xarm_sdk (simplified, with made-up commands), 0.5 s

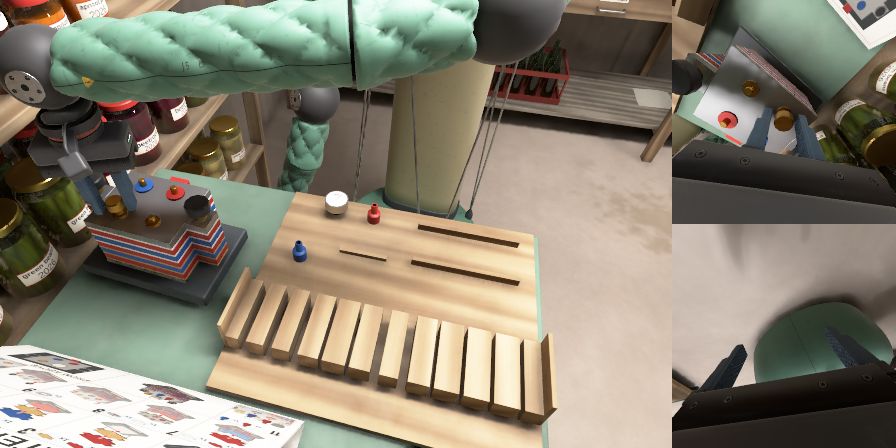R 267 -297 198, -36 34 -87, -87 -46 18, 110. L 814 -309 989, 0 0 -100, 52 -85 0, 33. Base. Camera 1115 158 1441, -62 -25 -74, -37 93 -1
right.set_servo_cartesian([266.9, -296.9, 197.8, 168.4, 27.4, -67.8])
right.set_gripper_position(850)
left.set_servo_cartesian([814.4, -309.2, 988.7, 179.9, -0.1, 31.4])
left.set_gripper_position(258)
base.move(0.0, 0.0, 0.0)

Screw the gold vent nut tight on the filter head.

right.set_servo_cartesian([266.9, -297.0, 197.9, 168.4, 27.4, -67.8])
left.set_servo_cartesian([815.7, -309.4, 987.9, 180.1, -0.2, 96.7])
